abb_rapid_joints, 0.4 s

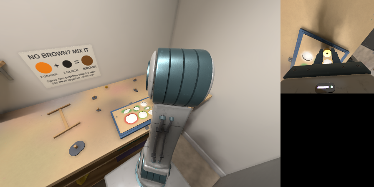R joints 43 1 3 124 0 56 -159, 328 -230 54, 0 0 -100, -88 -48 0, 27. Torso joints 312. Base. Head -31 40. Camera -4 106 533, 65 -40 -65, -52 -85 0
MoveAbsJ [43.3,0.5,2.8,123.6,-0.2,55.7,-159.2], vmax, fine, tool0;
g_MoveTo 26.6;
Set_torso [312.1];
Set_base [0.0,0.0,0.0];
Set_head [-31.4,40.5];

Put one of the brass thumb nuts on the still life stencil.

MoveAbsJ [43.1,1.5,2.8,125.1,-0.2,53.2,-158.9], vmax, fine, tool0;
g_MoveTo 0.5;
